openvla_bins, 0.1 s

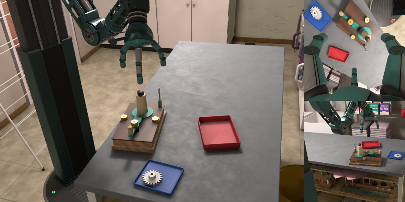R -33 -110 1085, 7 85 52, 5 -53 85, 144, tips 0 -81 153, 70 40 153, -70 40 153. Base. Camera 747, -7 -85 -52

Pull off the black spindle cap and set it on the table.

126 133 144 128 127 128 215 128 129 128 126 127 128 130 127 128 128 128 128
